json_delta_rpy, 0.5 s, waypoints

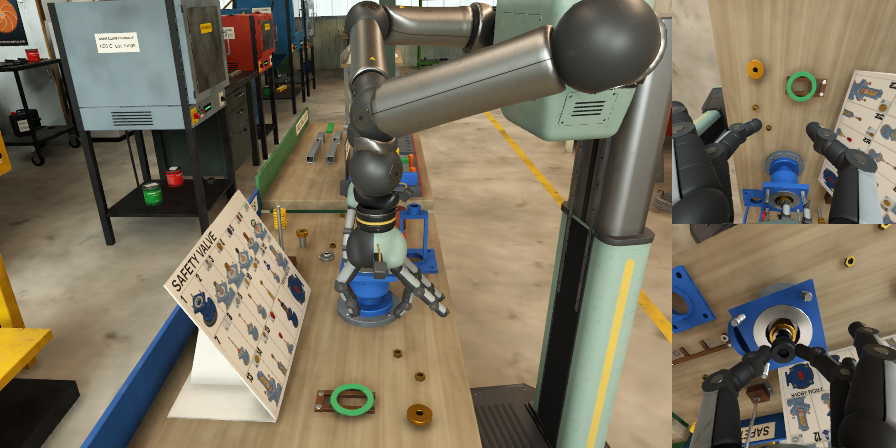R 456 74 954, 0 -1 -100, 41 91 -1, 24, tips 0 -23 145, 23 78 144, 0 19 146, -23 78 145. L 482 363 973, 0 0 -100, 99 -17 0, 51, tips 0 35 145, 23 -103 129, 0 -34 147, -23 -100 131. Base. Camera 586 1059 1434, -6 -91 -40, -100 8 -4

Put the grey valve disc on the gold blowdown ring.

{"right": {"position": {"x": -1.0, "y": -0.2, "z": -4.2}, "rotation": {"roll": 0.0, "pitch": -0.1, "yaw": -0.1}, "grip": 0.07, "thumb": {"thumb_x": 0.0, "thumb_y": 9.7, "thumb_z": -3.0}, "index": {"index_x": 0.0, "index_y": 0.2, "index_z": -0.1}, "middle": {"middle_x": 0.0, "middle_y": -15.2, "middle_z": -5.6}, "ring": {"ring_x": 0.0, "ring_y": -0.3, "ring_z": 0.1}}, "left": {"position": {"x": -0.3, "y": 0.7, "z": -0.2}, "rotation": {"roll": 0.1, "pitch": 0.0, "yaw": 0.0}, "thumb": {"thumb_x": 0.0, "thumb_y": -0.2, "thumb_z": 0.4}, "index": {"index_x": 0.0, "index_y": -0.2, "index_z": 0.4}, "middle": {"middle_x": 0.0, "middle_y": 0.5, "middle_z": -0.2}, "ring": {"ring_x": 0.0, "ring_y": -2.0, "ring_z": -2.0}}, "base": {"forward": 0.0, "left": -0.1, "turn_left": 0.0}}
